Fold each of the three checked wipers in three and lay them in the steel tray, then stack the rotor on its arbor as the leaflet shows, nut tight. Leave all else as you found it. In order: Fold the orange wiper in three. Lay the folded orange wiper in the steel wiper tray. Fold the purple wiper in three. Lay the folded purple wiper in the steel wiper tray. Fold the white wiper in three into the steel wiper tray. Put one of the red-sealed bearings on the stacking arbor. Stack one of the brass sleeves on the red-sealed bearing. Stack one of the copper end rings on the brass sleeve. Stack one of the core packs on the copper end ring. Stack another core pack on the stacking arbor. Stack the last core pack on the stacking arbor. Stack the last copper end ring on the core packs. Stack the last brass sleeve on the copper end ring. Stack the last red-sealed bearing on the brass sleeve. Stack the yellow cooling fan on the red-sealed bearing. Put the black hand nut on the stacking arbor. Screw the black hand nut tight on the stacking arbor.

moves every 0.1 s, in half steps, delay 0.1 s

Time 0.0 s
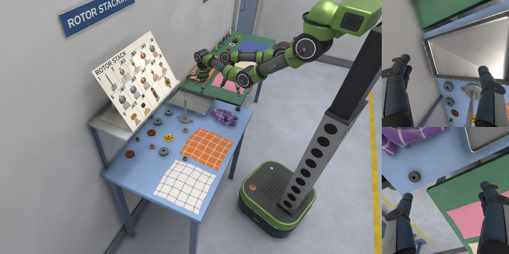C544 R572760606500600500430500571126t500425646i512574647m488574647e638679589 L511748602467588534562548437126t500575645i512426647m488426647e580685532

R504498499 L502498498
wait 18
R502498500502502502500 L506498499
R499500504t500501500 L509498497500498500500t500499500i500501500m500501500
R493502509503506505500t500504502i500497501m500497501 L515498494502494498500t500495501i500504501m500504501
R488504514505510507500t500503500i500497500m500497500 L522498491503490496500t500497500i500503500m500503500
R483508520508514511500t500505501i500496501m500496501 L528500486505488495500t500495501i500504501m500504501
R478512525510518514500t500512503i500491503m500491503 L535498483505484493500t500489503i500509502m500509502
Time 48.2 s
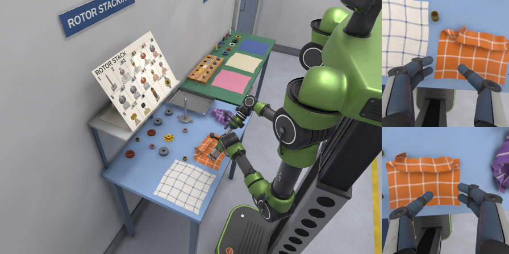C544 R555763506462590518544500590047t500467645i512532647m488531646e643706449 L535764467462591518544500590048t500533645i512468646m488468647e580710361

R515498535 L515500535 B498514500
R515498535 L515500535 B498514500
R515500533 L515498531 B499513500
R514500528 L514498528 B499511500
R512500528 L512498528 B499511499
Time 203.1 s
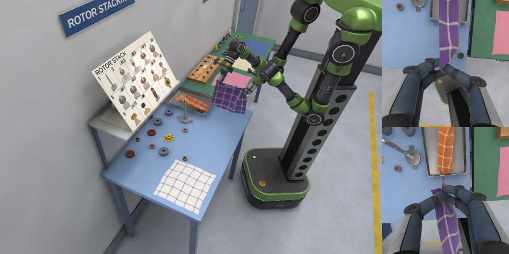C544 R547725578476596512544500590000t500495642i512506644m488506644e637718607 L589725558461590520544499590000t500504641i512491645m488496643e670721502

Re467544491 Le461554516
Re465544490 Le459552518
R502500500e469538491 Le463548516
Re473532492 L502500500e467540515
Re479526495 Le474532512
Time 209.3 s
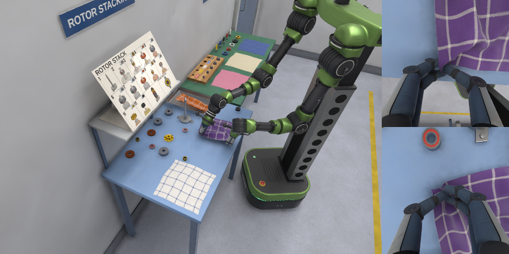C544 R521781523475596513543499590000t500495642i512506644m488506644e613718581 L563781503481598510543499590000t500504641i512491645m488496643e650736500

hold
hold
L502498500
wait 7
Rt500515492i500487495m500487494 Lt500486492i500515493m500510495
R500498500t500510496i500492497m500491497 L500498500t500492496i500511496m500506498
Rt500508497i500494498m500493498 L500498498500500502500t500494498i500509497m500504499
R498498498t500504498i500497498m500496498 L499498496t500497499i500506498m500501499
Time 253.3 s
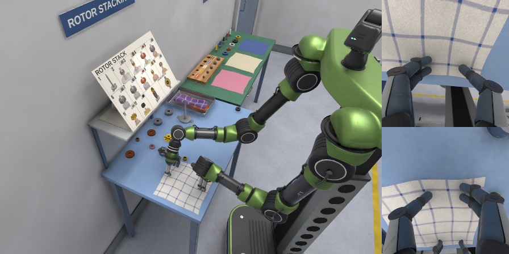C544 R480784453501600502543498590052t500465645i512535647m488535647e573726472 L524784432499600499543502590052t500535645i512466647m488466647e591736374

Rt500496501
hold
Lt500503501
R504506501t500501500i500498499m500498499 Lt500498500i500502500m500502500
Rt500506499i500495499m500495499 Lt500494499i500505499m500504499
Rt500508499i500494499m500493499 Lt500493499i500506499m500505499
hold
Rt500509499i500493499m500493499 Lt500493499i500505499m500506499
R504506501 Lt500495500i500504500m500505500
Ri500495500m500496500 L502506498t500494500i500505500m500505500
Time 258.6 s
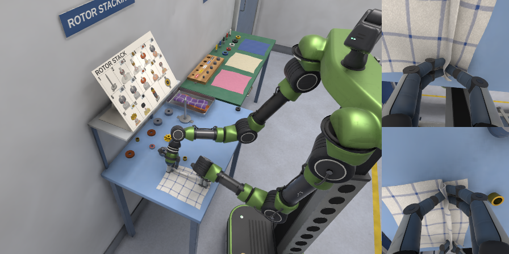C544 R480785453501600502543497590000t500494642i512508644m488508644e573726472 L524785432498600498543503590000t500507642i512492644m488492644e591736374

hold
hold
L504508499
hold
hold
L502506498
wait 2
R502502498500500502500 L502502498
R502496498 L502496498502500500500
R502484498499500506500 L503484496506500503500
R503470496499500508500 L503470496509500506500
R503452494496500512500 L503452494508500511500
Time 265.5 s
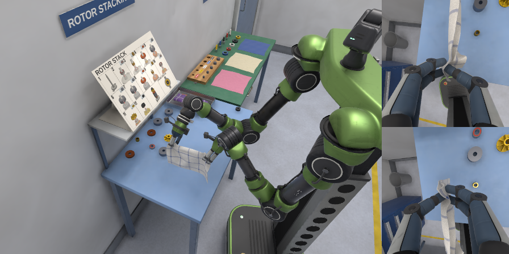C544 R481732451471596495539517591000t500495642i512507644m488506644e577728473 L523732432457590502536516592000t500506641i512494644m488493644e592736376

B496488500
B493479500
B490471500
B488464500
B486458500
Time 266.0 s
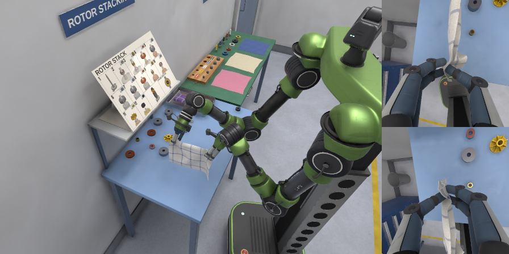C544 R485732459471596495539516591000t500495642i512507644m488506644e581728481 L526732439457590502536515592000t500506641i512494644m488493644e596736384

B484452500
B482446500
B481442500
B479439500
B478436500
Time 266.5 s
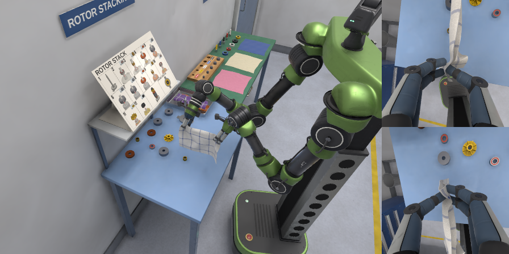C544 R497732485471596495539517591000t500495642i512507644m488506644e593728507 L538732466457590502536515592000t500506641i512494644m488493644e608736410

B478435500
B478435500
B478435500
B479436500
B480439500
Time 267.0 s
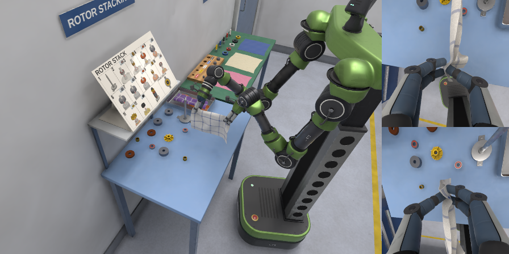C544 R513732520471596495539517591000t500495642i512507644m488506644e608728542 L554732501457590502536516592000t500506641i512494644m488493644e623736445

B481443500
B482448500
B484454500
B486460500
B489466500
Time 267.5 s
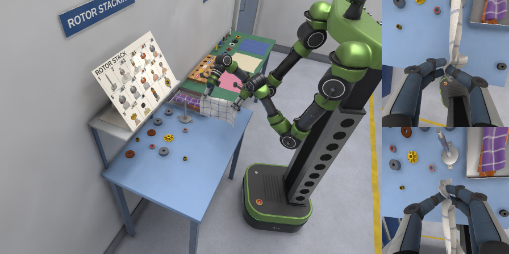C544 R526732550471596494539517591000t500495642i512507644m488506644e621728571 L567732530457590501536516592000t500506641i512494644m488493644e636736474

B491473500
B494481500
B496489500
B499494501
B499488507
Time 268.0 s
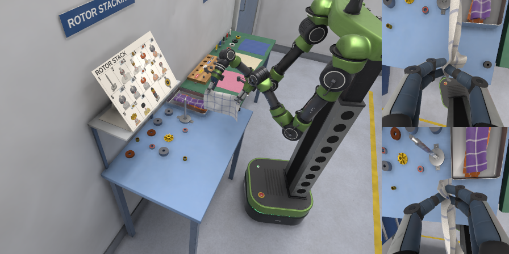C544 R531732563471596494539517591000t500495642i512507644m488506644e627728584 L573732543457590501536516592000t500506641i512494644m488493644e642736486

B498474515
B498460523
B498451527
B497450527
B497455525
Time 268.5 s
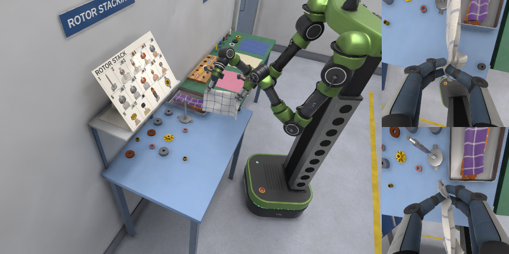C544 R532732568471596493533517593000t500495642i512507644m488506644e626728596 L574732551457590499530515594000t500506641i512494644m488493644e647736500

B498466519
B499482511
hold
hold
hold
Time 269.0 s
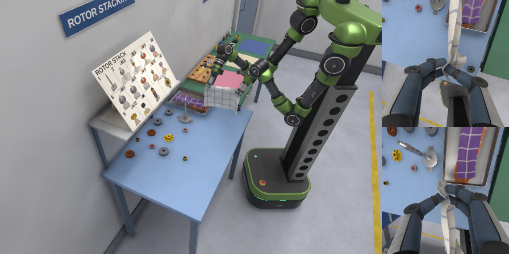C544 R532732575472596491527517595000t500495642i512507644m488506644e624728608 L575732561457590496525516596000t500506641i512494644m488493644e651736513

hold
hold
hold
hold
hold
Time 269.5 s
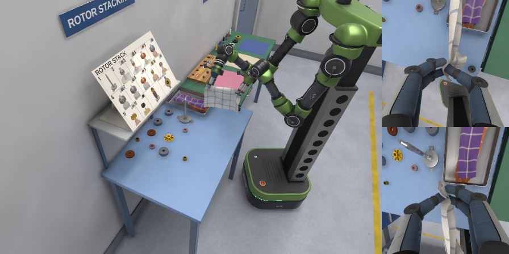C544 R532732575472596491527517595000t500495642i512507644m488506644e624728608 L575732560457590496525516596000t500506641i512494644m488493644e651736513

hold
hold
hold
hold
hold
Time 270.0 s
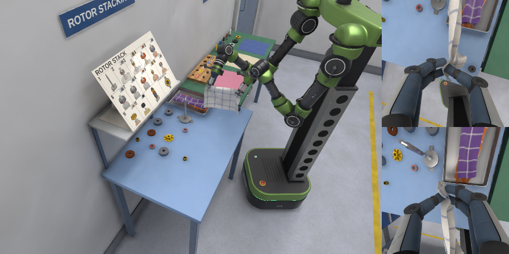C544 R532732574472596491527517595000t500495642i512507644m488506644e624728608 L575732560457590496525516596000t500506641i512494644m488493644e651736513

hold
hold
hold
hold
R499498504 L499498504
R496496510 L495496507500500498500
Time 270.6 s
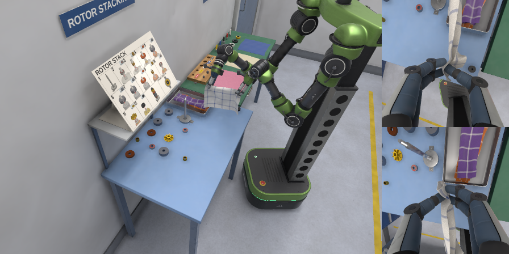C544 R532732575472596491527517595000t500495642i512507644m488506644e624728608 L575732560457590496525516596000t500506641i512494644m488493644e651736513

R489494517502502500500 L488494514500502498500
R482492525 L480492521501504496500
R472490536504504501500 L473490532501504494500
R465488545504504501500 L465488541499506492500
R459488552504506499500 L458488546500506490500
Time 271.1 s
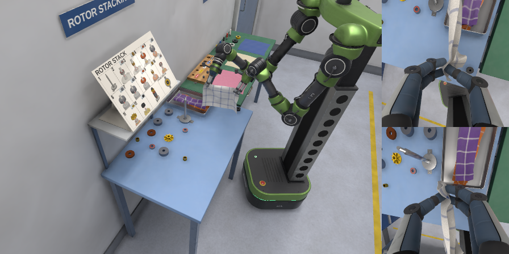C544 R529731578472596492528516595000t500495642i512507644m488506644e622727608 L572731563459591497526515595000t500506641i512494644m488493644e647734515

R457488556504506499500 L456488550500506490500
R456488558506506501500 L454488549502506488500
R457490556506506501500 L454488549502506490500
R455490556506506501500 L452490547502506490500
R453492555506506501500 L450492547502506490500
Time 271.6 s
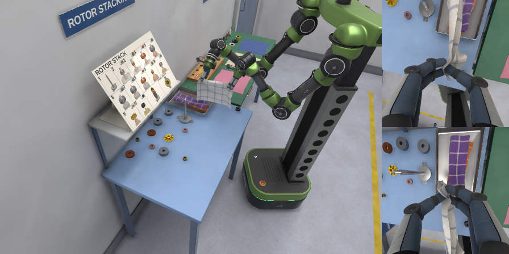C544 R520729589472596496532513594000t500495642i512507644m488506644e615723611 L563729573466594498531513594000t500506641i512494644m488493644e634729523

R451494555506506501500 L450494547502508490500
R451496553506508499500 L448496545502506490500
R451498553 L448498545502506490500
R451498553506506499500 L448498545502506488500
R450498551506506501500 L448498545502506488500
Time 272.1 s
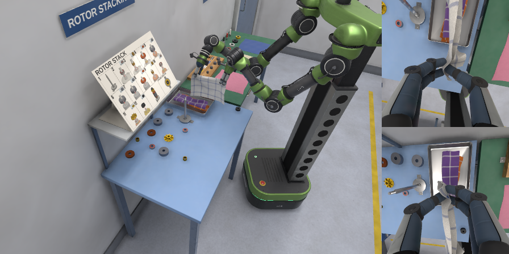C544 R510728601473596501536509593000t500495642i512507644m488506644e607718615 L552728583473596500536510593000t500506641i512494644m488493644e622722530

R450500551506506501500 L448500545502506490500
R450500551506506501500 L446500544502506490500
R450502551506506499500 L447502542502506490500
R450502551506506499500 L447502542504506490500
R450502547506506499500 L449504539504506490500
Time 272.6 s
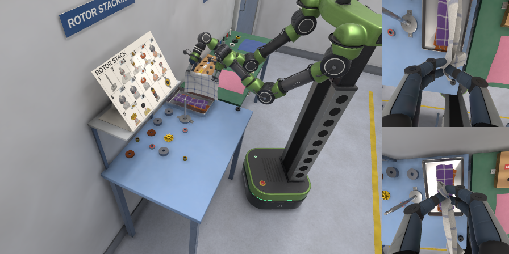C544 R499729611473596506540506591000t500495642i512507644m488506644e600712618 L541729592481598502541506591000t500506641i512494644m488493644e611712536

R455502540506506501500 L454504533503504492500
R462502533 L461504526503504492500
R474500524504504501500 L473502518
R483500516 L482500511
hold
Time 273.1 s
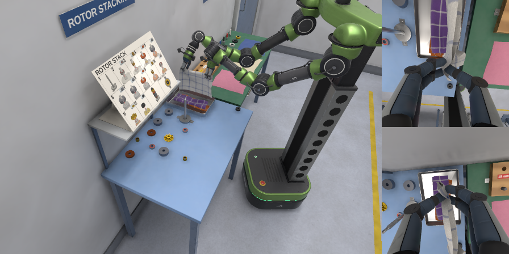C544 R490730620474596510543502590000t500495642i512507644m488506644e594705621 L532730599488599504544502590000t500506641i512494644m488493644e603702540

R498498502 L498500500500500500500
L502500498
hold
hold
hold
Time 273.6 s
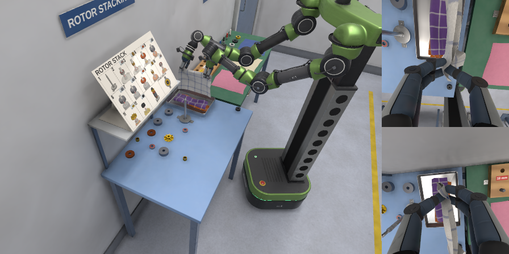C544 R489730621474596511544502590000t500495642i512507644m488506644e593704622 L530730600488599504544502590000t500506641i512494644m488493644e602700541

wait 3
R502500498 L502500498
R500502500 L500504500
R500508500 L498508502
R498514502502500500500 L495514505502500498500
R498520502 L493520507
R498526502502500498500 L493526507
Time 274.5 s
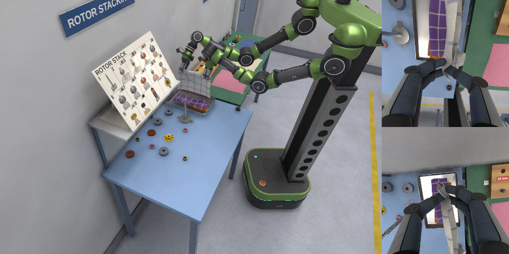C544 R488732621474596511544501590000t500495642i512507644m488506644e593704622 L530732601489599504544501590000t500506641i512494644m488493644e601699541

R500532502502500498500 L495532503502498498500
R500536500 L498536502
R502540498504500499500 L500540498504500501500
R503540496 L503540496504500501500
R501538492504500499500 L501538492506500499500
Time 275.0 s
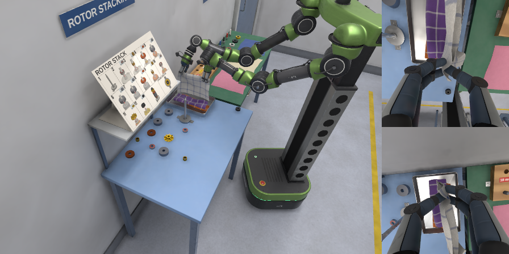C544 R488739622475596513544499590000t500495642i512507644m488506644e593705622 L528739602490599505543500590000t500506641i512494644m488493644e601699541

R498534488507502497500t500517490 L498534488507500497500
R493530479509502497500 L493532479509502495500
R489526470509502495500 L489528470509502495500
R487524466509502497500 L487524466509502497500
R486522463507502497500 L486522463509500497500
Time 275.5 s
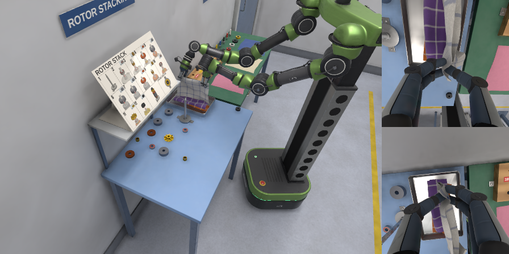C544 R486746619478596517545494589000t500495642i512507644m488506644e593704619 L527746599492599510544494590000t500506641i512494644m488493644e601701538

R487522466506502499500 L487522466
R487522466504502499500 L487522466504500499500
R489522468 L489524468
R487522470500500500500 L489524468
R489524470498498502500 L489526468498500502500
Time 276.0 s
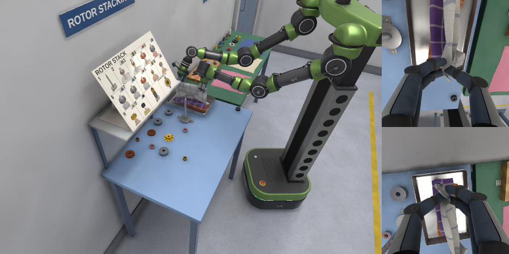C544 R483751612480596521546490588000t500495642i512507644m488506644e590701615 L524751593493599514544490589000t500506641i512494644m488493644e600702534

R491526470495498503500 L489526470496500501500
R490524472493498505500 L490526472493500503500
R492524474491498505500 L492524474491500505500
R493522479491498505500 L494520477491498505500
R495518483493498505500 L495518481491498505500
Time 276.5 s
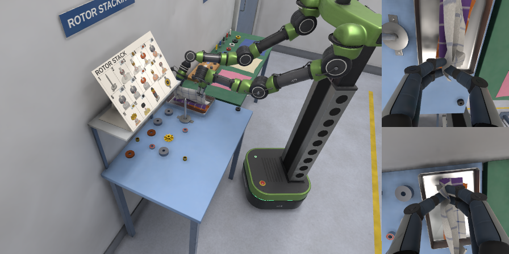C544 R480757606477596517545495589000t500495642i512507644m488506644e588698613 L521757587492599510544494590000t500506641i512494644m488493644e599701532

R498512488495498503500 L496512485
R500508490 L500508490
L501504494
hold
hold
